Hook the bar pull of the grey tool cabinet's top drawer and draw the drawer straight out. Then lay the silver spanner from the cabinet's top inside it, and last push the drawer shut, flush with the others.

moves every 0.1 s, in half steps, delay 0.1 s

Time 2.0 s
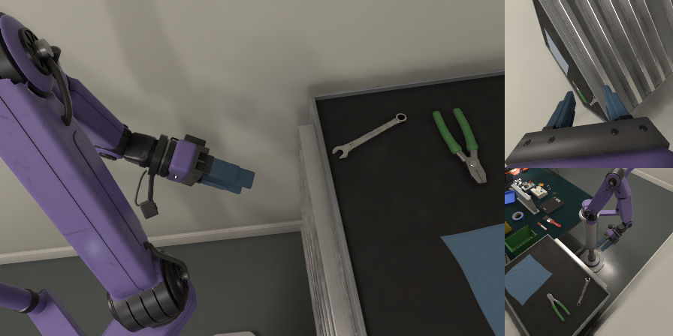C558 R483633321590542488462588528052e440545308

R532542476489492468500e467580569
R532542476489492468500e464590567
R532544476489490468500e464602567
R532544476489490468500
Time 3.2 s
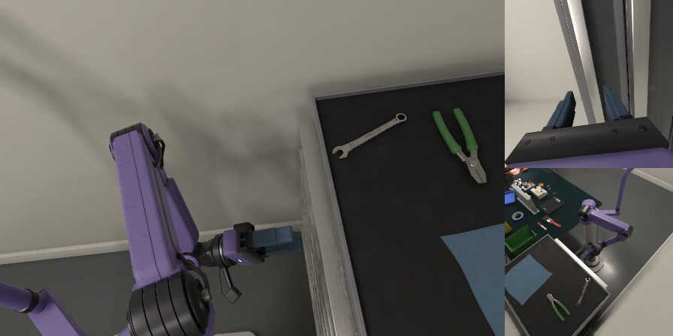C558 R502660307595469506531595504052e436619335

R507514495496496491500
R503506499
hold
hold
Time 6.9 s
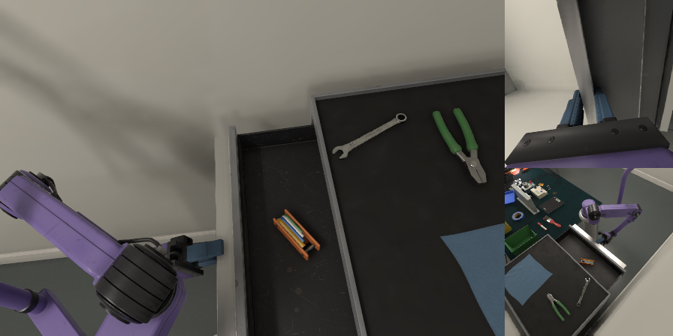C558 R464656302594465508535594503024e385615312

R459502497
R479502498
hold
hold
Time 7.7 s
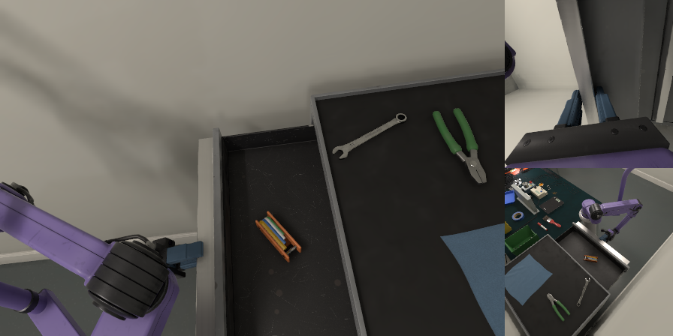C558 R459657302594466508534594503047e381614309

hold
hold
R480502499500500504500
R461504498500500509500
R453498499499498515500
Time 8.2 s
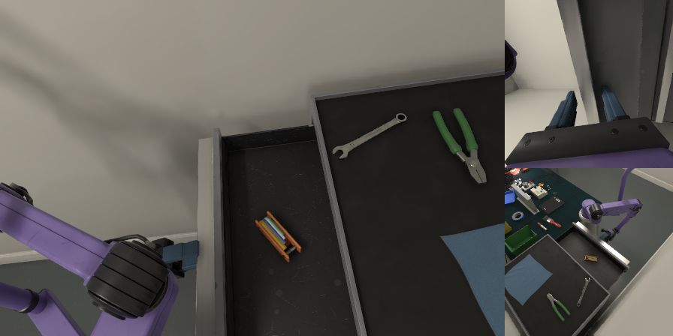C558 R456657301594468508532595503047e379612306

R459486502498500521500
R477468511496500529500
R496454516496500534500
R510450521498502535500
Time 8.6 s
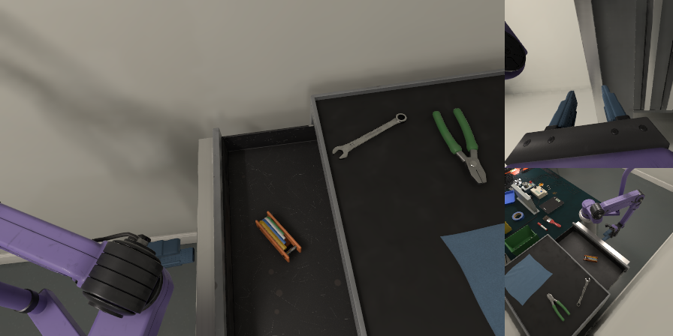C558 R449652303599487509513599501047e379590304

R518452522500504536493
R532460525504506536500
R545470527508510533500
R556482531511514530500
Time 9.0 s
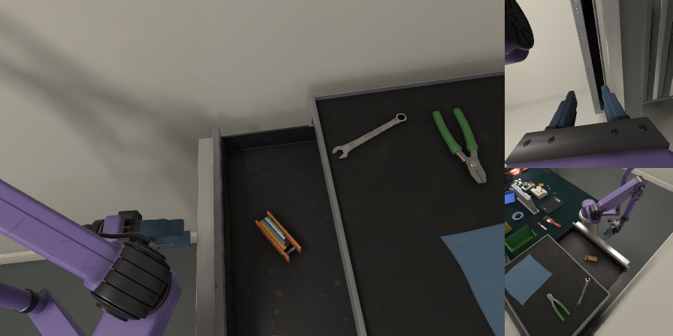C558 R454643308599514505485599503040e399564307

R566490534514516530500
R570496535514518530500
R570500535515518528500
R570500535515518528500
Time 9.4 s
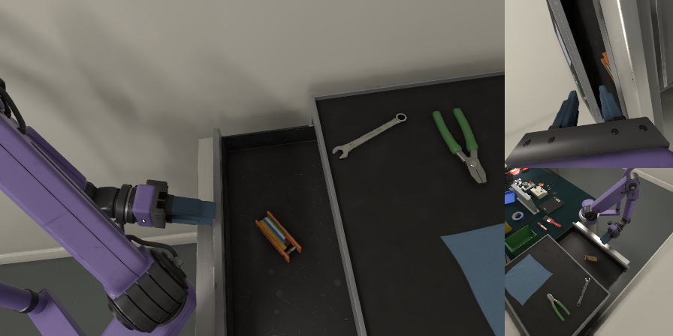C558 R469641315593537494464592516040e426552310

R570500535515518528500
R571498536515520528500
R571498536515520528500
R570498538515518528500
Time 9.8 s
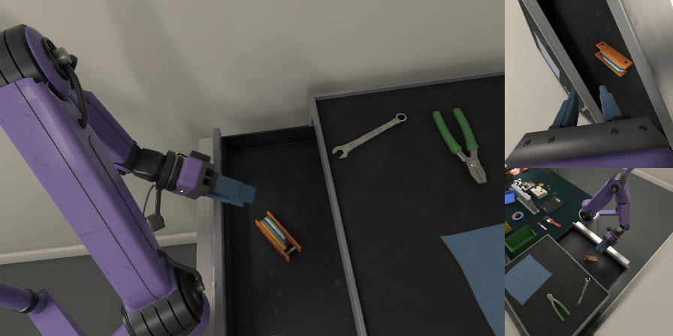C558 R484640323581557486449580533040e450545305

R569498537515518528500
R568498539515518528500
R568498539514518530500
R568498539516518531500
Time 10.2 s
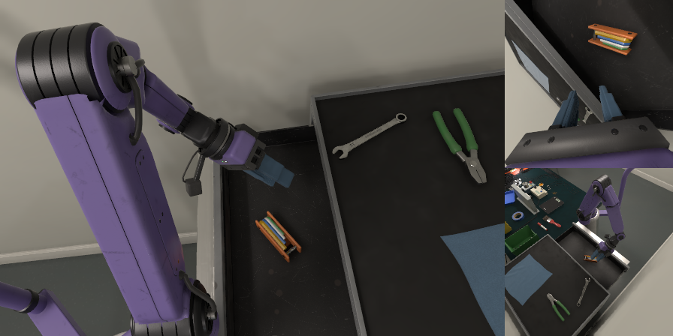C558 R500640331564575483439563549040e465543300

R568498539517518529500
R568496539515518528500
R568496539515518528500
R568494539515518528500
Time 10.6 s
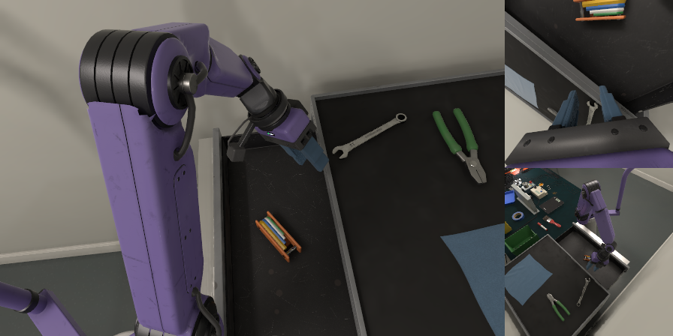C558 R515639340543589485436542564040e477545299

R567494541515518528500
R567494541516518531500
R565496540516518531500
R563494539515518528500
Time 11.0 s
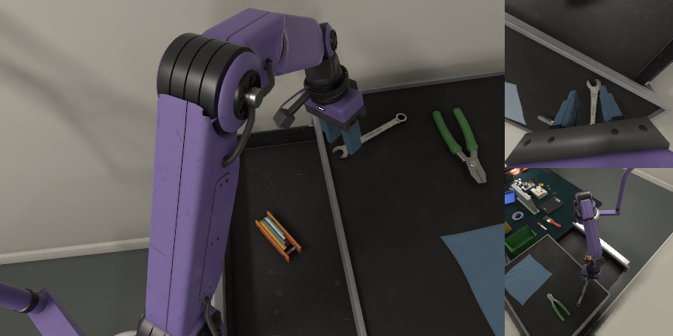C558 R530638348520598491439519577040e490552302

R560494537512516524500
R546496528511512519500
R530496520509508513500
R517498511
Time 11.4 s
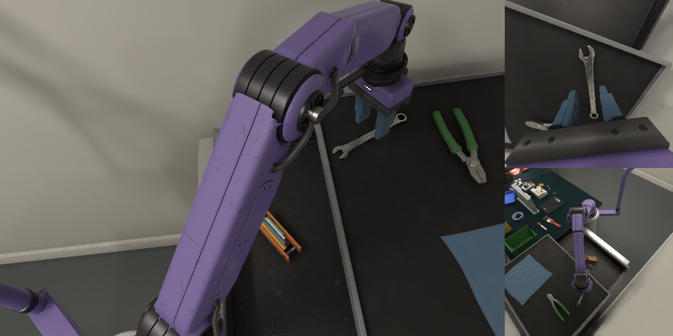C558 R541637355502600499446502584040e501560306

hold
R499500502500500500500
hold
hold
hold
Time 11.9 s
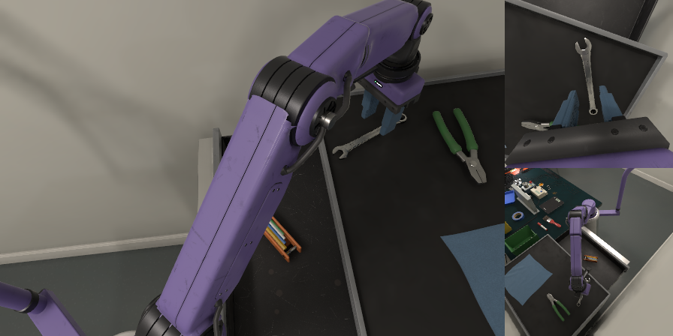C558 R542637356500600500447500585040e501561306

R494512499500504500500
R489524499500508500500
R489532499500508500500
R490536497500506500500
R495534497
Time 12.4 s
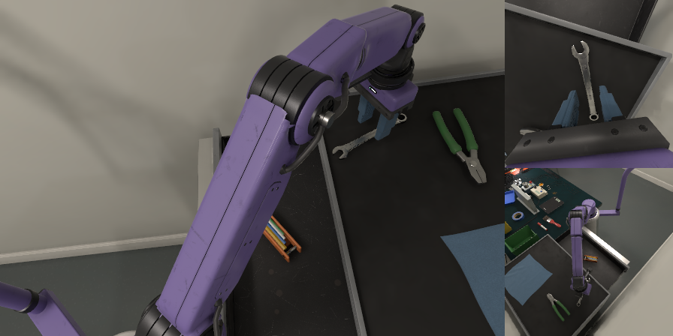C558 R540642356500600500451500587040e501562307

R498526499
R500514500
hold
hold
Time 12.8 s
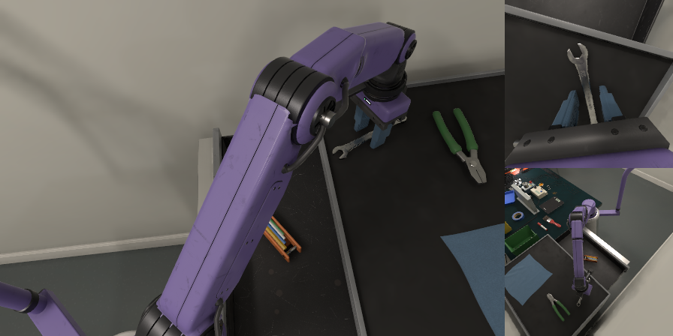C558 R540647356500600500452500588040e501563307

R500500500500500500460
hold
hold
hold
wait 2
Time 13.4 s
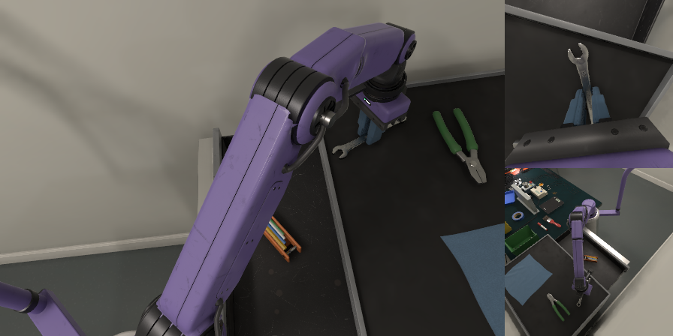C558 R540647356500600500452500588013e501563307

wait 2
R500480500
R500458500
R494448499500496500500
R486452497500488500500
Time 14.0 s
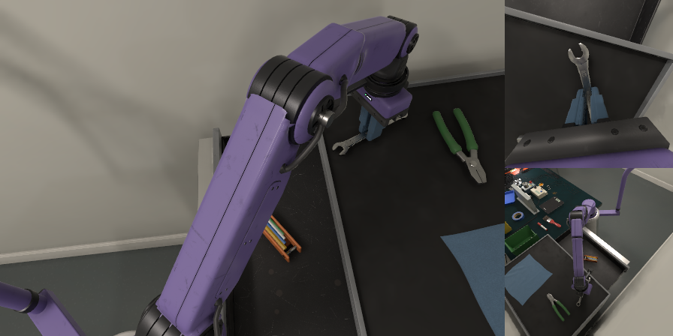C558 R540641356500600500451500587013e500560306

R474468494500480500500
R464488491500472500500e483480480
R456498489500466500500
R453500487500464500500
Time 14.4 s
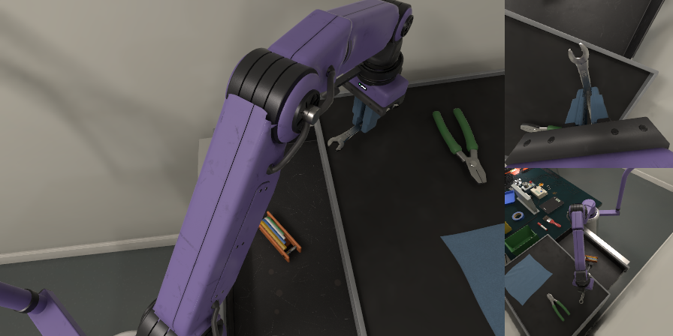C558 R533636354500600500437500578013e496555302

R452502489500462500500
R452502489499462502500
R452502489499464502500
R452502489500464500500
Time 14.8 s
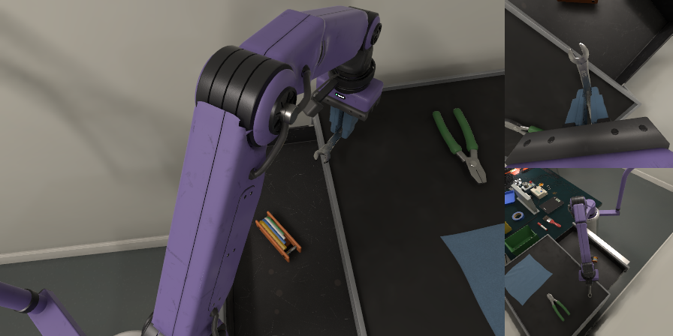C558 R523636352500600500417500556013e490550299

R453502487500462500500
R453502487500462500500
R452502489500464500500
R452500489498464499500
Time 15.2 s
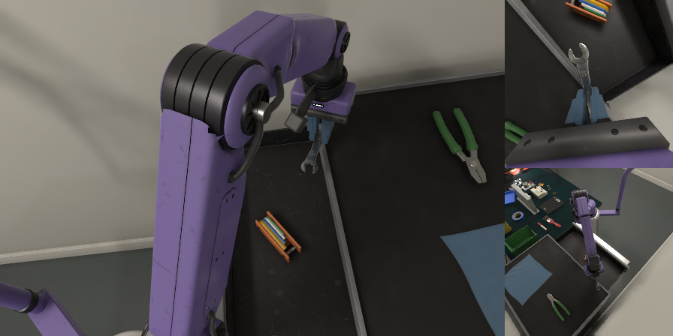C558 R512637349500600501405500531013e485546295

R453502487500462500500
R453504487499462502500
R458514490499468502500
R466530492500476500500
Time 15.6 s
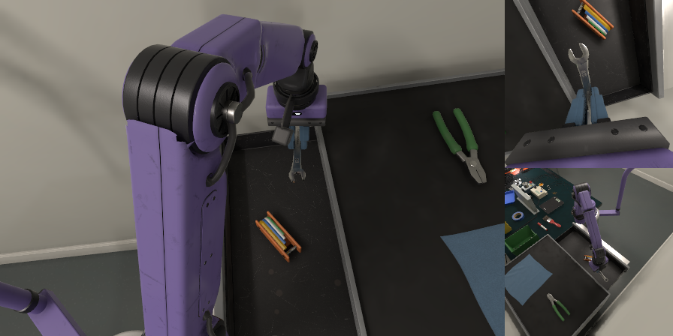C558 R502638347500600500400500503013e480544293

R479556494500484500500
R487578498500490500500
R494592499
R498592499
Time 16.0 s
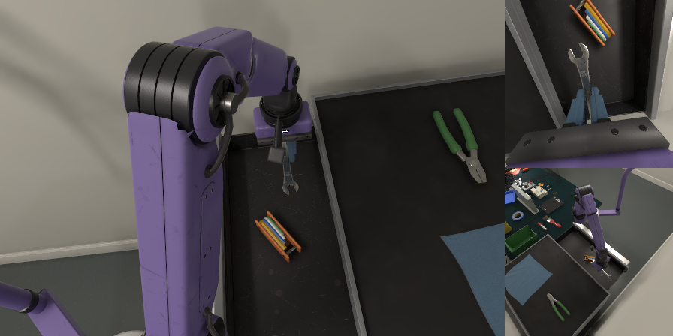C558 R497651346500600500400500492013e482549301

R501574498500500500500
R502548501
R502524501
hold
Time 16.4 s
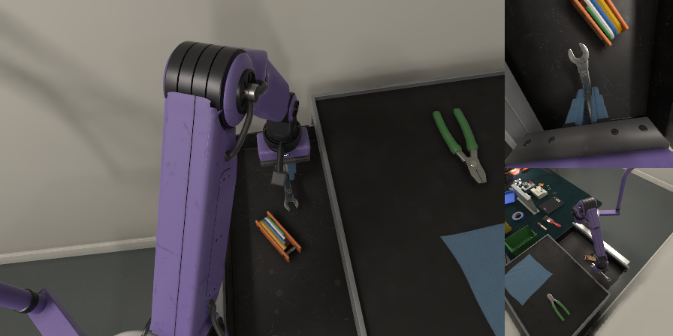C558 R497666345500600500400500491013e484555307

hold
hold
hold
R497514501
R497530501
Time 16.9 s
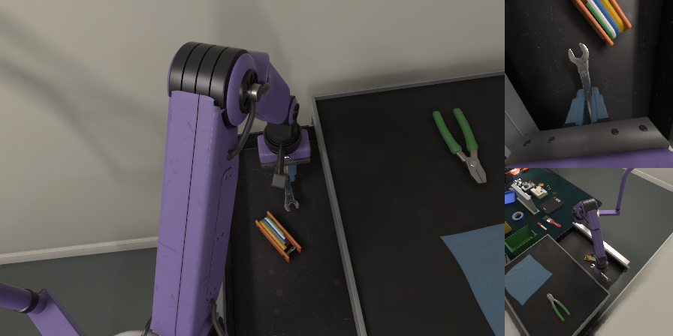C558 R497667346500600500400500492013e484556308

R498536499
R500532500
R500520500
hold
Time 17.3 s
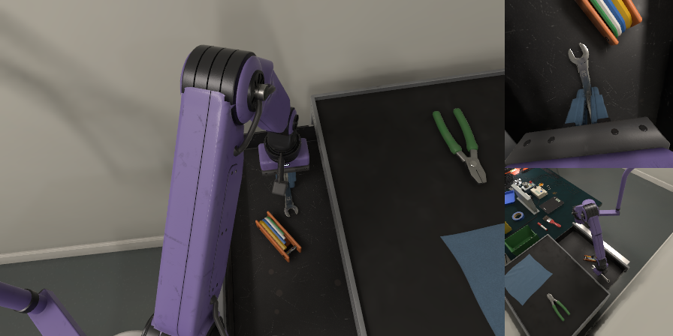C558 R497674346500600500400500492013e485560311

hold
R500500500500500500517
hold
hold
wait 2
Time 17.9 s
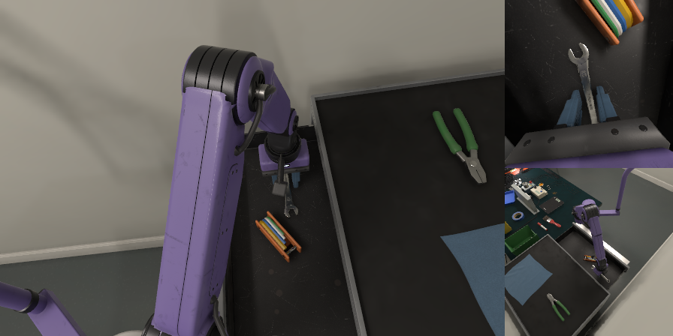C558 R497674346500600500400500492030e485560311

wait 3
R500482500
R500458500
R498432499
R496414498
